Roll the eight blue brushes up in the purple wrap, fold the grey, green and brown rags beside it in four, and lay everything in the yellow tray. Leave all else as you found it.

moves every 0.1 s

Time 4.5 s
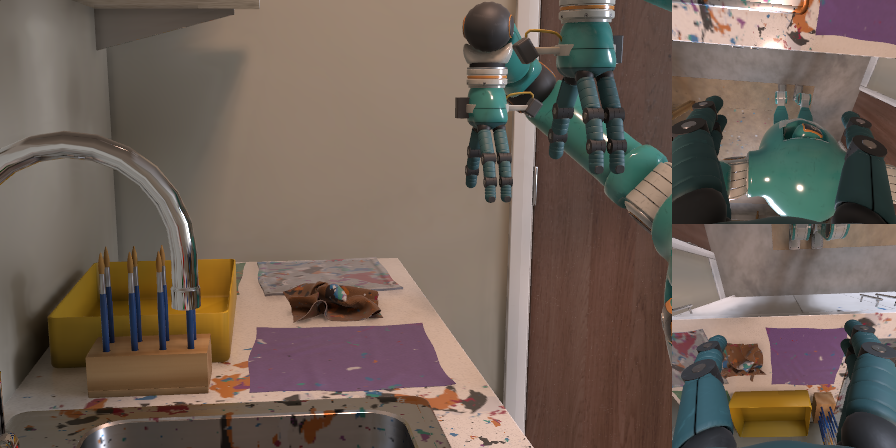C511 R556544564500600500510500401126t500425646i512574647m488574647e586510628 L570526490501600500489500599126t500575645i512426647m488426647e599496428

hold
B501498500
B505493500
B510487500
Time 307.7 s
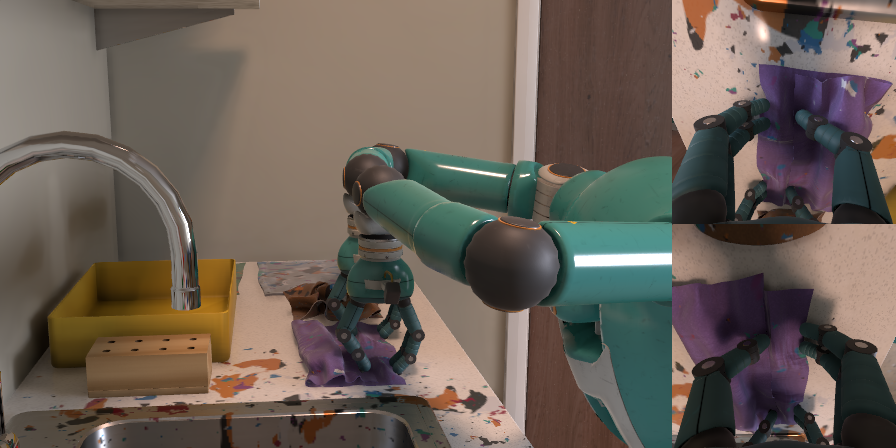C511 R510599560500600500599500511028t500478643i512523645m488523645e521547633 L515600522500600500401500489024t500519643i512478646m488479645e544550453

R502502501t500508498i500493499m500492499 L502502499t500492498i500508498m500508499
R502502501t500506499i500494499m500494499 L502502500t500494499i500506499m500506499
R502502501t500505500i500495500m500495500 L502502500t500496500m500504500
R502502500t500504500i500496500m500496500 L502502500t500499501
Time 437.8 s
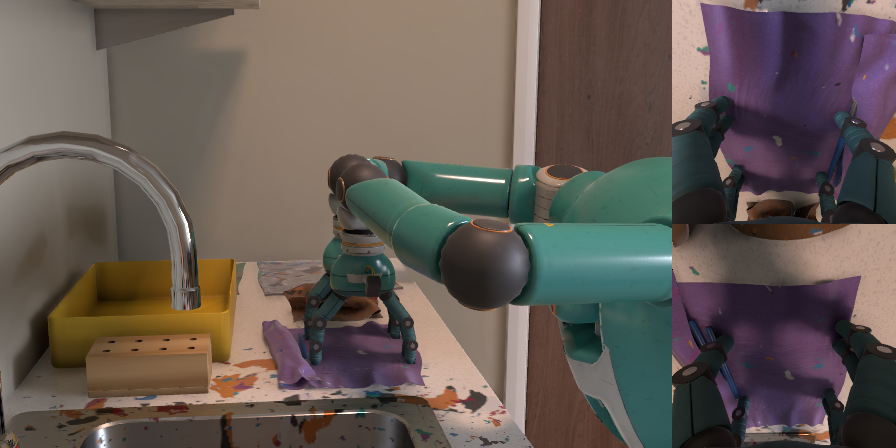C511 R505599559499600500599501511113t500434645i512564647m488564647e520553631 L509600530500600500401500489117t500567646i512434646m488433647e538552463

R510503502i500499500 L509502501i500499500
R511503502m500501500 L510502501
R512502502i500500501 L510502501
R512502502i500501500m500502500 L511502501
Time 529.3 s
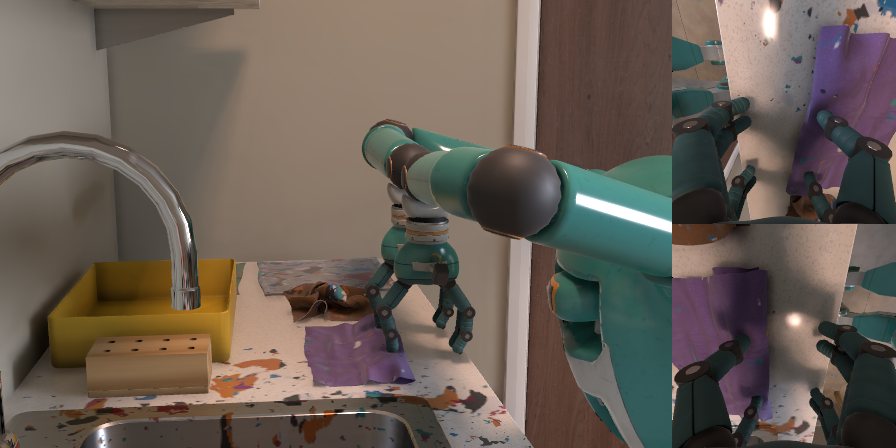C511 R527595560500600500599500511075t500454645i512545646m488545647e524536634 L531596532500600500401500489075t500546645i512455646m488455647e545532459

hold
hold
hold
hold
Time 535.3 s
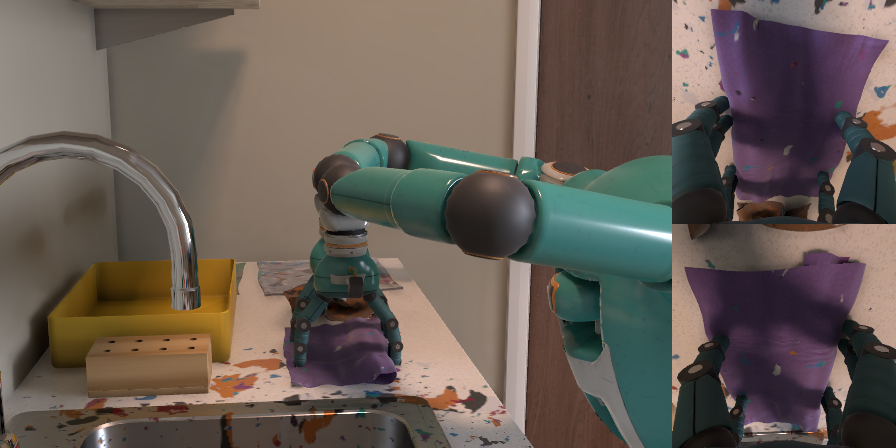C511 R500599557502600500599498510124t500429646i512570647m488570647e521542628 L503600529501600500401501489117t500567645i512434647m488433647e540539464

R492501499t500506501i500496501m500495501 L492501499
R492501499t500508502i500494502m500494502 L492501500
R493502499i500495501m500495501 L492501500
R493502500t500503500i500498500m500498500 L493501499t500501500
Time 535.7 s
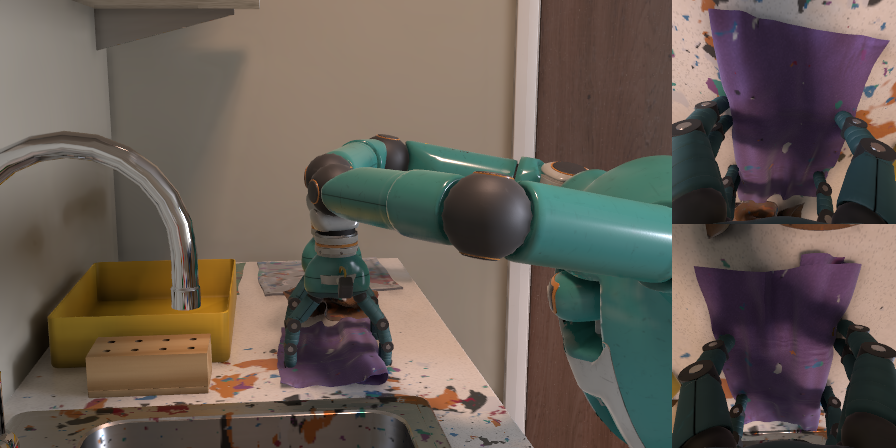C511 R497598557501600500599499510113t500435647i512566648m488565648e521542627 L500600529501600500401501489117t500567645i512434647m488433647e539539466

R492502500t500499500m500500499 L493501499
R492502499t500498499i500501499 L492501499
R492502499 L492501499
R492501499 L492501499
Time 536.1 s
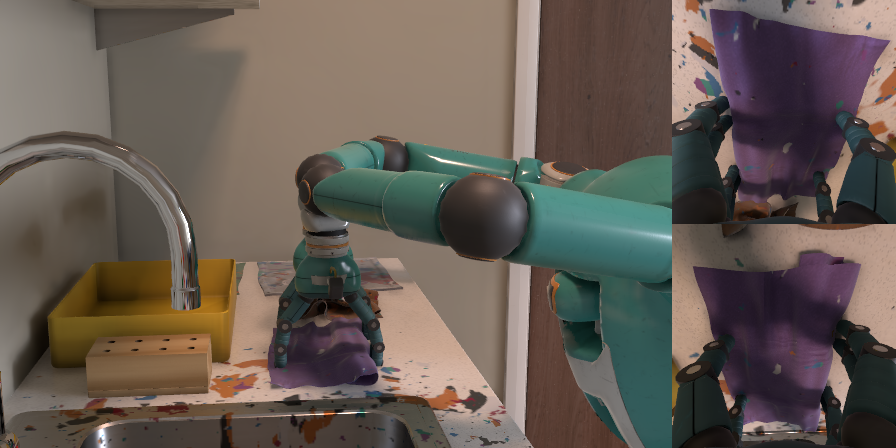C511 R494598557502600500599498510113t500434647i512565648m488565648e520543625 L497600528501600500401501489118t500569645i512434647m488433647e538540467

R493501499 L493501499
R493501499 L493501499
R493501499 L493501500
R492501499 L492501500
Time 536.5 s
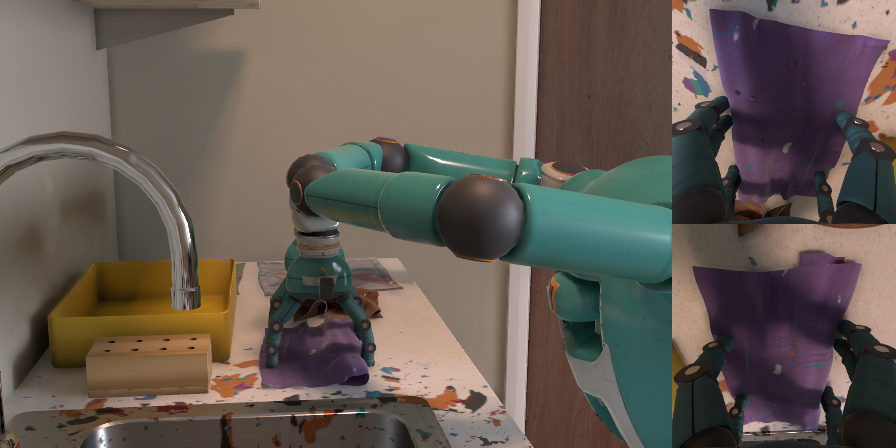C511 R491598556502600500599498510114t500434646i512566647m488565647e520543624 L494600528501600500401501489118t500569645i512434647m488433647e538540468

R492501500 L492501499
R493501500t500499499i500500499 L493501499t500499500
R493501499m500501499 L493501499
R493501499 L493501499
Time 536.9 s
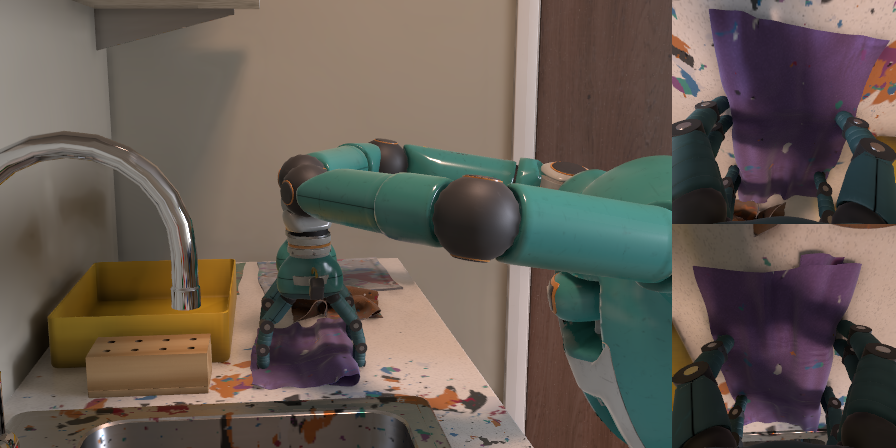C511 R487598556502600500599498510114t500434646i512565647m488565647e520544622 L491600527501600500401501489117t500568645i512434647m488433647e537541470

R495501499m500500499
Rt500501500 L498501500
Ri500499500m500499500
hold
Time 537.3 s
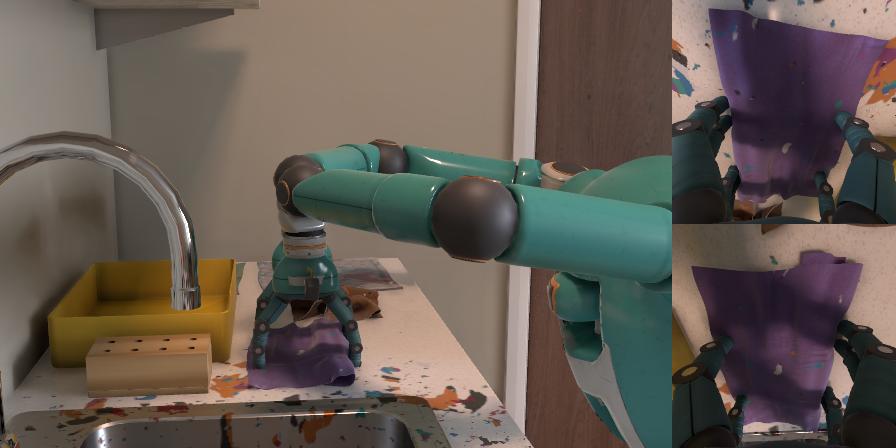C511 R486598556502600500599498510115t500433645i512566646m488565646e520544621 L489600527501600500401501489117t500568645i512434647m488433647e537541471

Rt500503501i500498501m500498501 Lt500496501i500504500m500504500
R498497500500500501500t500507501i500495501m500495501 L499497500500500500500t500488501i500512500m500511500
R496494500500499501500t500511502i500492502m500492502 L499493500t500488500i500512500m500511500
R496491500500499501500t500511502i500491502m500491502 L498490500500500501500t500491500i500512500m500511500
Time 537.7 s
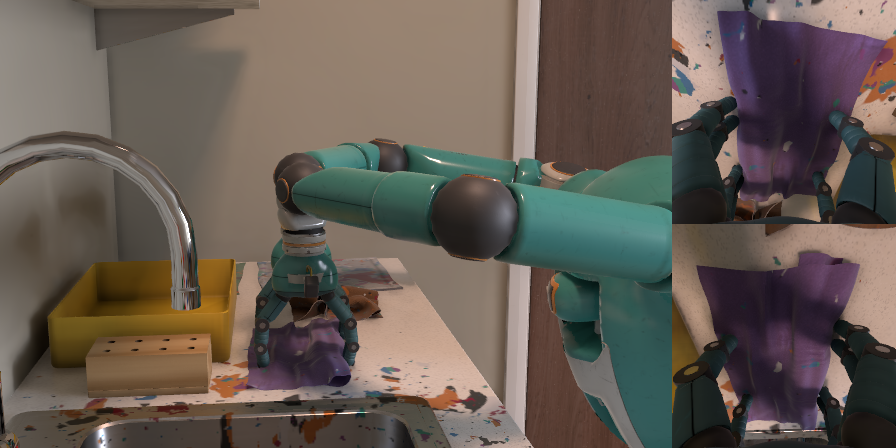C511 R485597556501600500599499510104t500440646i512561648m488561648e520543621 L489599527501600500401501489098t500558646i512443647m488442647e537540471

R497490500t500509501i500493501m500493501 L499489500t500495500i500511500m500511500
R500492500500500501500t500499498i500498498m500498498 L502492500t500496500i500505500m500510500
Rt500503498i500495498m500495498 L502497500t500495500i500505500m500504500
R501499500t500505498i500493498m500493498 Lt500493500m500503500
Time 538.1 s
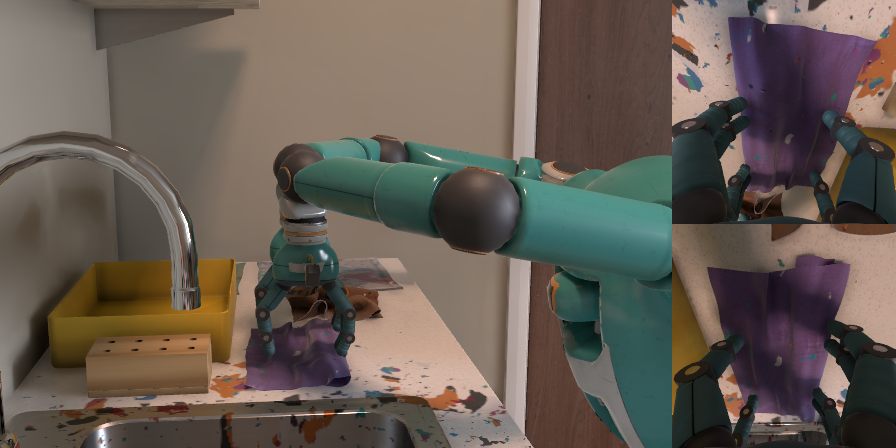C511 R485594556500600500599500511091t500446646i512554647m488554647e520542621 L489596527500600500401500489083t500552646i512452647m488453647e537539471

Rt500506500i500498500m500501500 L500500500t500499500i500505500m500503500
R500500500t500502500i500497500m500497500 Li500501500m500501500
Ri500495500m500495500 Lt500501500i500501500m500501500
Rt500501500i500495500m500496500 Lt500494500i500503500m500504500
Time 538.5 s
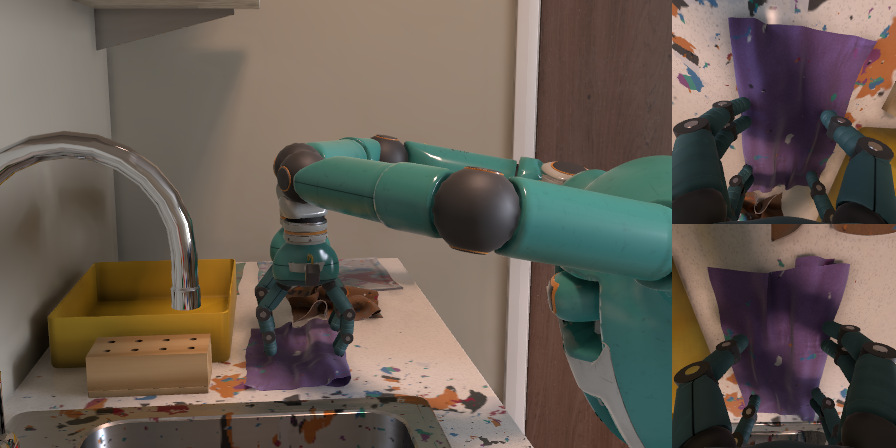C511 R485594556500600500599500511081t500451646i512549647m488549647e520542621 L489596527500600500401500489079t500551646i512456647m488455647e537539471

Rt500502500m500497500 Lt500498500i500499500m500501500
Ri500498500m500498500 Lt500495500i500503500m500503500
Rt500506500i500495500m500494500 Lt500499500i500498500m500498500
Rt500499500i500499500m500499500
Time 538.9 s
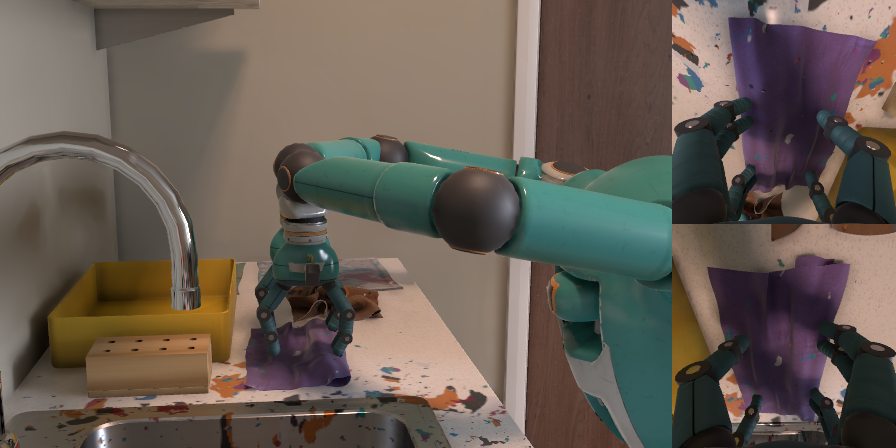C511 R485594556500600500599500511074t500453646i512545647m488545647e520542621 L489596527500600500401500489072t500546646i512457647m488457647e537539471

Rt500504500i500496500m500496500
Rt500499500i500502500m500502500
hold
hold
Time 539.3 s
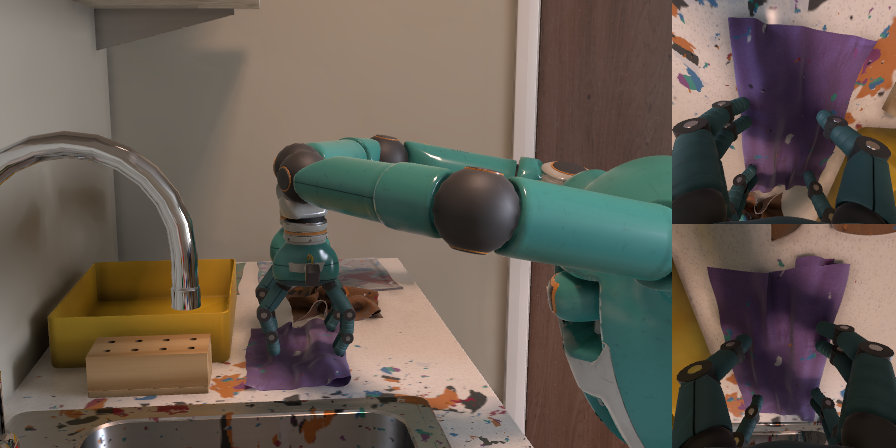C511 R485594556500600500599500511073t500454646i512544647m488544647e520542621 L489596527500600500401500489074t500546646i512455647m488455647e537539471

Rm500501500
hold
hold
hold
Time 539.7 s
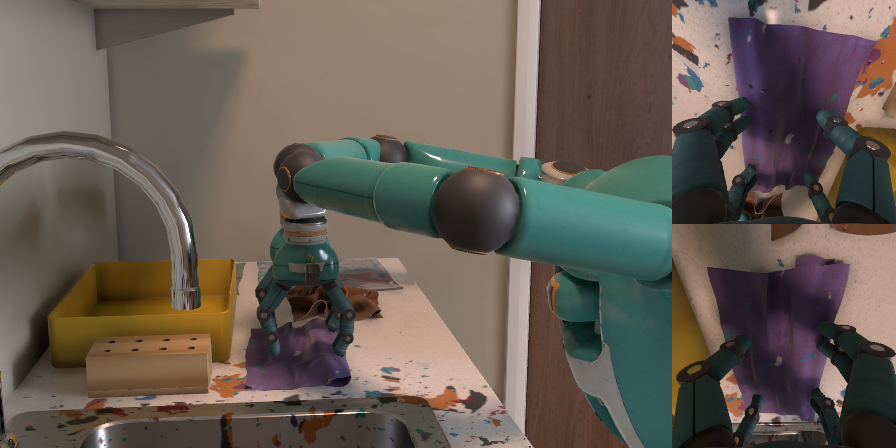C511 R485594556500600500599500511074t500454646i512545647m488545647e520542621 L489596527500600500401500489074t500546646i512455647m488455647e537539471

hold
hold
hold
R505498501 L505497500
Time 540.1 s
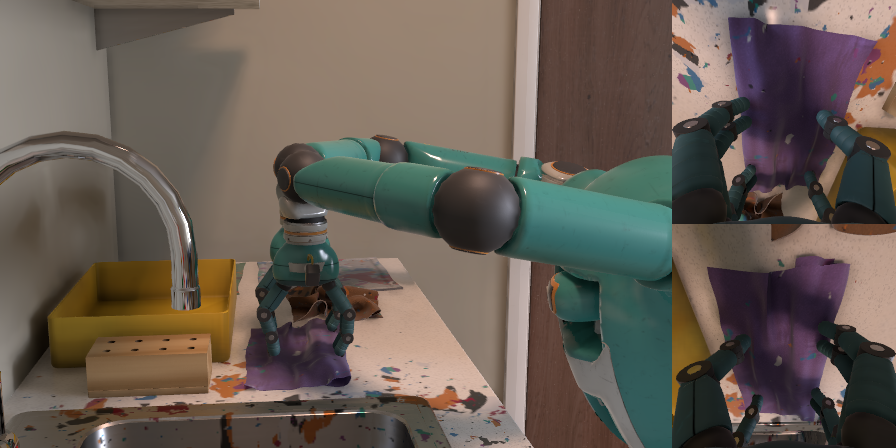C511 R485594556500600500599500511074t500454646i512545647m488545647e520542621 L489596527500600500401500489074t500546646i512455647m488455647e537539471

R511495501 L511494501
R516493501 L515493502
R518494502 L517494502
R518496502 L517496502
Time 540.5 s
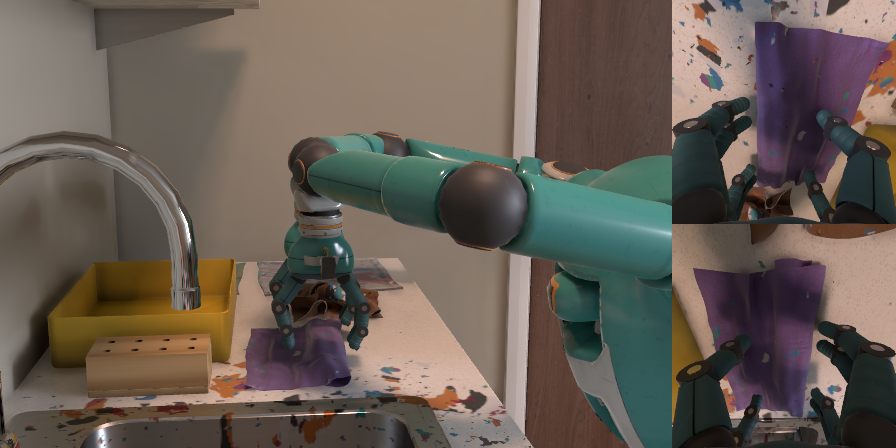C511 R491592557499600500599501511074t500454646i512545647m488545647e521541624 L495593528500600500401500489074t500546646i512455647m488455647e539537468

R517499502 L517499502
R516500502 L516500501
R514500502 L514500501
R509502501 L509502501
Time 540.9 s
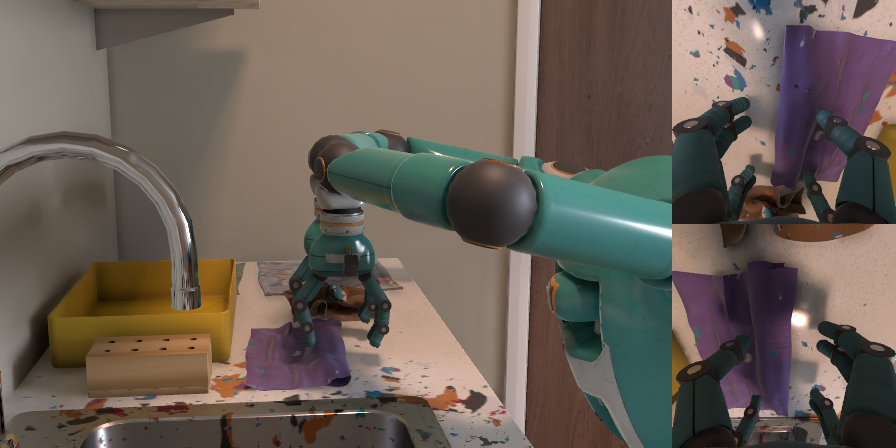C511 R498591557499600500599501511074t500454646i512545647m488545647e521540627 L502593529500600500401500489074t500546646i512455647m488455647e540536465

R505505500 L504504501
R502506500 L502506500
R501505500 L502505500
L501503500
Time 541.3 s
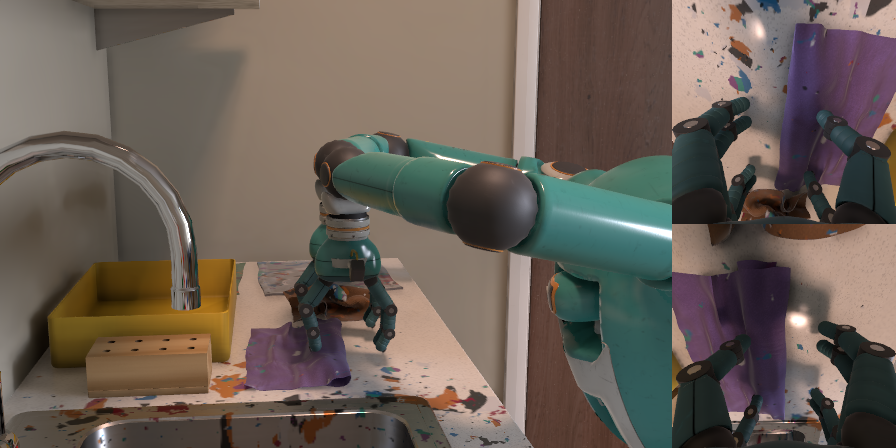C511 R500593557500600500599500511074t500454646i512545647m488545647e521541628 L504595529500600500401500489074t500546646i512455647m488455647e540537464

hold
hold
hold
R500501500
R500502500 L500502500
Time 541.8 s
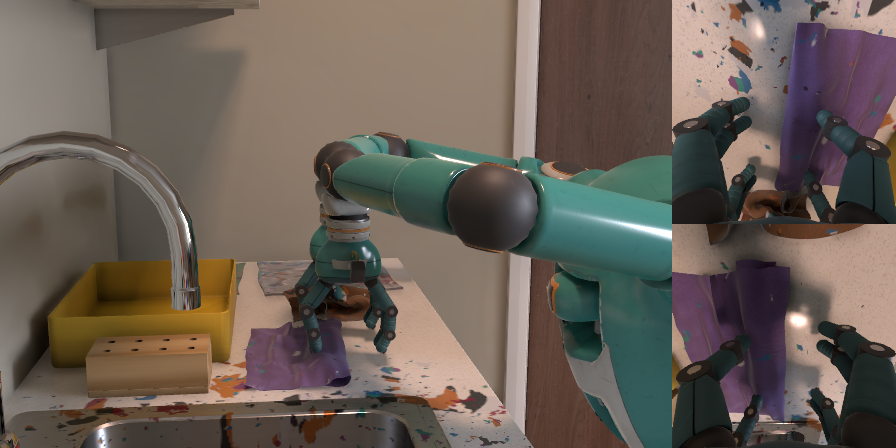C511 R500594557500600500599500511074t500454646i512545647m488545647e521541628 L504595529500600500401500489074t500546646i512455647m488455647e540537464

R500503500 L500503500
R500503500 L500503500
R502502500 L501502500
R505501501 L504501500
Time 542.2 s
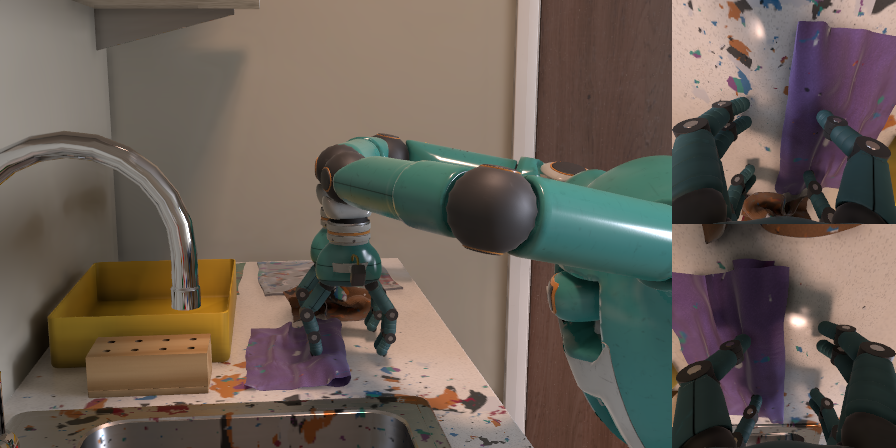C511 R500595557500600500599500511074t500454646i512545647m488545647e521542628 L504596529500600500401500489074t500546646i512455647m488455647e540537464

R506500501 L506501501
R506500501 L507501501
R506501501 L507501500
R506501500 L506501500
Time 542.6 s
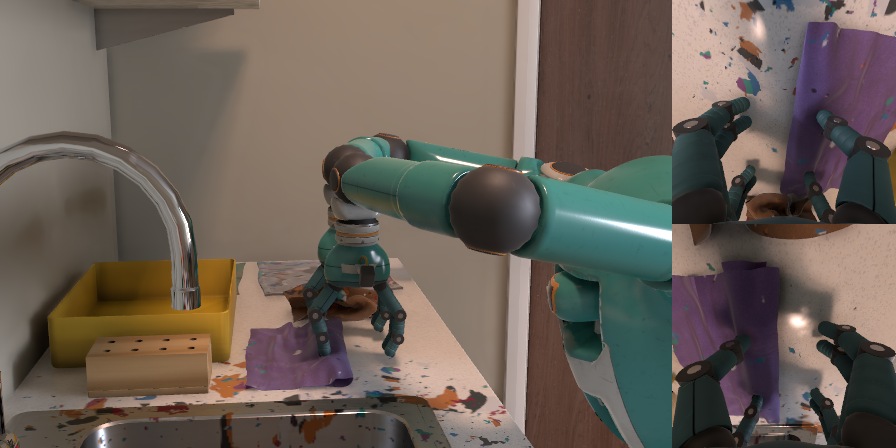C511 R503595558499600500599501511075t500453646i512545647m488545647e521542629 L507597529500600500401500489074t500546646i512455647m488455647e541537463

R507500500 L506501501
R507500501 L507501501t500500499
R506501501 L507500501
R506501501 L506500501
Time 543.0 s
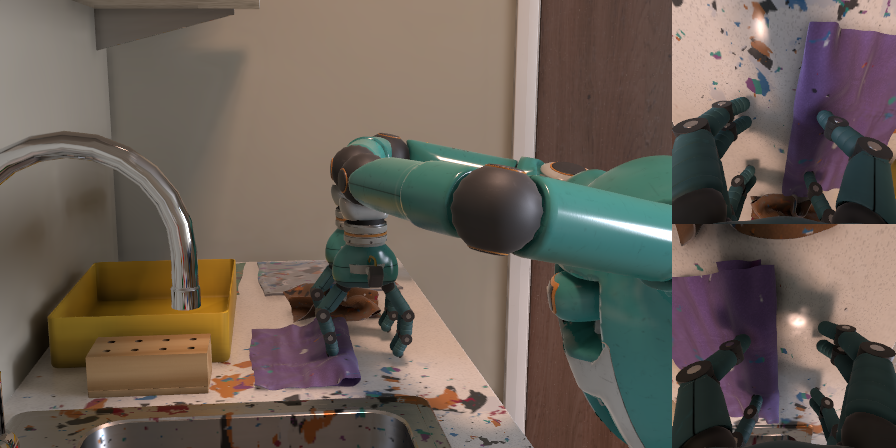C511 R506595558499600500599501511075t500453646i512545647m488545647e521542630 L510597530500600500401500489074t500546645i512455647m488455647e541537462

R506500501 L506501501
R507500500 L506501500
R507501500 L506501500
R506501501 L506501500
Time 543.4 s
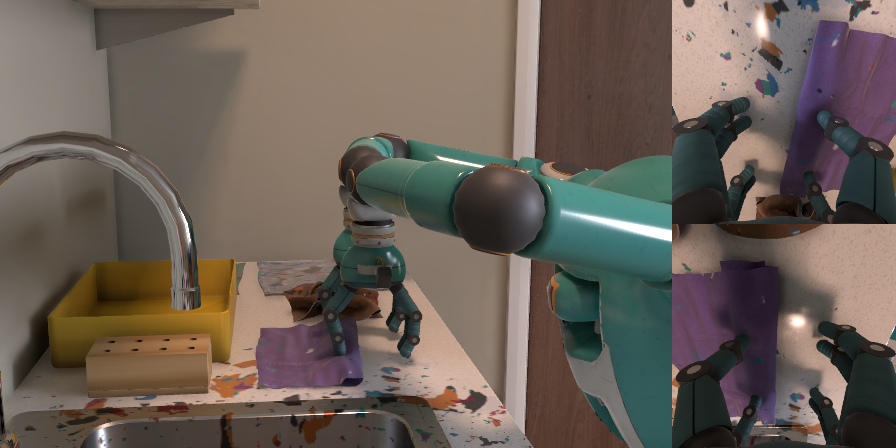C511 R509596558499600500599501511075t500453646i512545647m488545647e522542631 L513597530500600500401500489075t500547645i512455647m488455647e542537462

R506500501 L506500501t500500501
R506500501499500499500 L507500501
R506500501 L507500501
R507501501500500500500 L506501501
